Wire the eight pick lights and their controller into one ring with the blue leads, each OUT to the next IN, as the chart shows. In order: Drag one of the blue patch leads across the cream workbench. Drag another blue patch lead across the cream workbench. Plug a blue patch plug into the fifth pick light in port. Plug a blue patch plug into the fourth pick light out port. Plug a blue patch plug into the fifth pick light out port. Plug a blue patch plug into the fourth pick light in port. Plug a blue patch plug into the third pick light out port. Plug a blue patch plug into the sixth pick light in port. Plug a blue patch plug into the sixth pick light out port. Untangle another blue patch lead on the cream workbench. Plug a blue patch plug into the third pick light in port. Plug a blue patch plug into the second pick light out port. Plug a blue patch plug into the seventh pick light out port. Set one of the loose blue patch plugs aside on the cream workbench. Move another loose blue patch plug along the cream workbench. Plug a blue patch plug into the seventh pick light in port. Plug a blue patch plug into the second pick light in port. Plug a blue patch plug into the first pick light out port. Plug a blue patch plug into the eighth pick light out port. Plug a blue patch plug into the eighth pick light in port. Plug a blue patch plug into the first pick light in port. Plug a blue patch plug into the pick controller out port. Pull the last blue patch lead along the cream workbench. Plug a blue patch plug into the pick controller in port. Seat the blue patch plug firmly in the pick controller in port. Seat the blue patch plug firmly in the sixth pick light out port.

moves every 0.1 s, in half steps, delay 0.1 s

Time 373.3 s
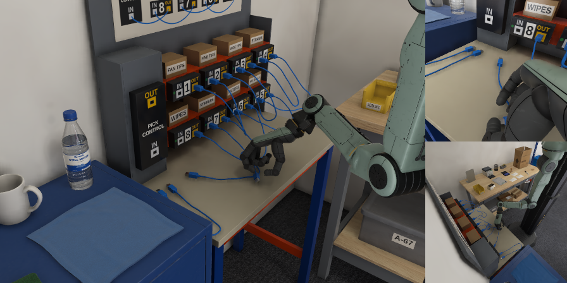C528 R539667510483588457407499536009t522536627i524577629m508552588r486548578e604621449

R513496545507472496500t501507498i501493498m500500497r500501498
R513496538507476498500t500498501i500500501m500500501r499500501
R508496531507482498500i499504502
R504498518502490499500t499495502m500500503
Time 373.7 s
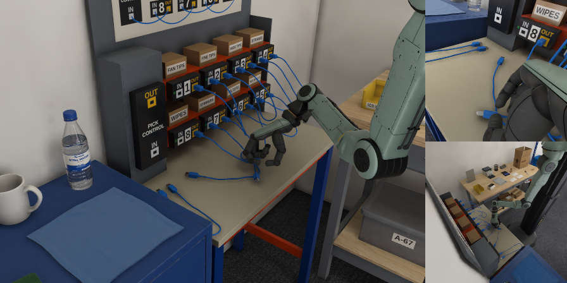C528 R542666520492591459401499517005t523538627i524574629m508552588r486549578e601620461

Rr500500501
hold
hold
R488514484504496499500
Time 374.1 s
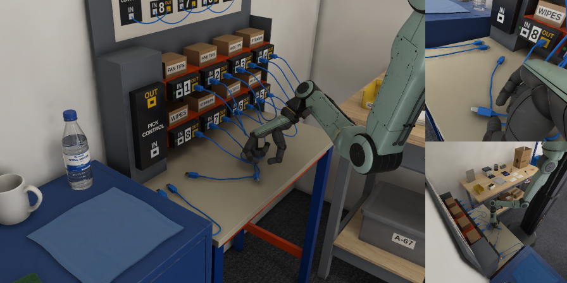C528 R543666521494591459401500514011t522535629i523578631m508552589r486548580e601619462

R475528469506492500500
R479534470504492499500
R491534481504496499500
R504522493502498501500
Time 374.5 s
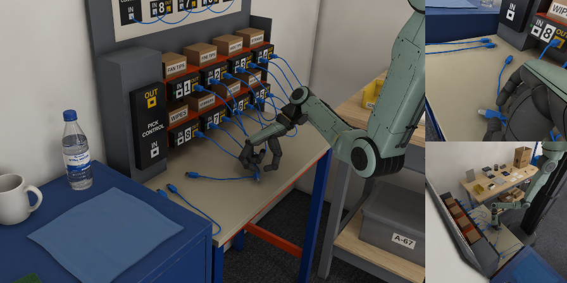C528 R539672516497592462400500509011t522535629i523578631m508552589r486548580e600620459

R515508498
R521500499
R519496499
R506486500
